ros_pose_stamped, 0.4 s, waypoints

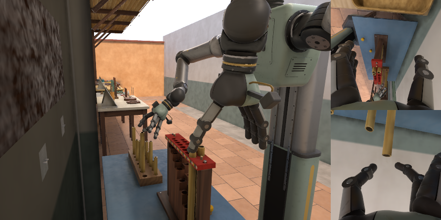R 514 -286 278, 78 2 -63, -16 97 -17, 39, tips 0 -29 145, 23 100 131, 0 27 146, -23 100 131. L 475 355 416, -1 -17 -99, 100 -1 -1, 126, tips 0 76 145, 23 -74 147, 0 -74 147, -23 -74 147. Base. Camera 728 721 567, -30 -93 -20, -95 31 0
right_pose: {position: {x: 0.5137, y: -0.2863, z: 0.2778}, orientation: {x: -0.109, y: 0.896, z: -0.042, w: 0.429}}
right_gripper: {position: 0.0388}
right_thumb: {thumb_x: 0.0000, thumb_y: -0.0291, thumb_z: 0.1451}
right_index: {index_x: 0.0230, index_y: 0.1004, index_z: 0.1312}
right_middle: {middle_x: 0.0000, middle_y: 0.0275, middle_z: 0.1463}
right_ring: {ring_x: -0.0230, ring_y: 0.1003, ring_z: 0.1312}
left_pose: {position: {x: 0.4753, y: 0.3546, z: 0.4158}, orientation: {x: 0.707, y: 0.703, z: -0.064, w: 0.055}}
left_gripper: {position: 0.1261}
left_thumb: {thumb_x: 0.0000, thumb_y: 0.0757, thumb_z: 0.1449}
left_index: {index_x: 0.0230, index_y: -0.0741, index_z: 0.1465}
left_middle: {middle_x: 0.0000, middle_y: -0.0741, middle_z: 0.1465}
left_ring: {ring_x: -0.0230, ring_y: -0.0741, ring_z: 0.1465}
base: {forward: 0.0000, left: 0.0000, turn_left: 0.000}

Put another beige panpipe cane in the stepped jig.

right_pose: {position: {x: 0.5151, y: -0.2876, z: 0.2840}, orientation: {x: -0.320, y: 0.871, z: -0.033, w: 0.372}}
right_gripper: {position: 0.0386}
right_thumb: {thumb_x: 0.0000, thumb_y: -0.0289, thumb_z: 0.1450}
right_index: {index_x: 0.0230, index_y: 0.1035, index_z: 0.1282}
right_middle: {middle_x: 0.0000, middle_y: 0.0275, middle_z: 0.1462}
right_ring: {ring_x: -0.0230, ring_y: 0.1035, ring_z: 0.1281}
left_pose: {position: {x: 0.4754, y: 0.3548, z: 0.4158}, orientation: {x: 0.707, y: 0.703, z: -0.064, w: 0.055}}
base: {forward: 0.0000, left: -0.0001, turn_left: 0.000}
